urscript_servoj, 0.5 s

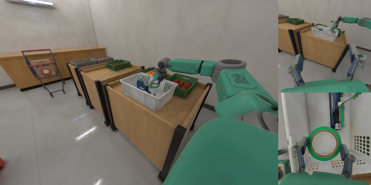R joints 120 79 55 84 90 64 18, 532 -674 198, 37 -8 -93, -22 -97 0, 89. L joints 143 43 23 130 78 -32 45, 438 114 352, 28 -94 -18, -87 -33 37, 116. Torso joints 304. Base. Head -45 32. Camera 106 -66 570, 61 -60 -53, -70 -71 0
servoj([2.0980, 1.3729, 0.9526, 1.4628, 1.5654, 1.1107, 0.3116]) # right
rq_move(60) # right
servoj([2.5001, 0.7550, 0.3959, 2.2629, 1.3586, -0.5668, 0.7843]) # left
rq_move(0) # left
set_torso([0.304])
set_base([0.000, 0.000, 0.0000])
set_head([-0.7785, 0.5505])

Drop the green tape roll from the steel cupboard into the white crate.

servoj([1.8539, 1.3216, 0.9042, 1.4088, 1.5824, 0.8246, 0.3244]) # right
rq_move(102) # right
servoj([2.5019, 0.7552, 0.3951, 2.2629, 1.3568, -0.5675, 0.7868]) # left
set_base([0.000, 0.000, -0.0002])
set_head([-0.7757, 0.5514])
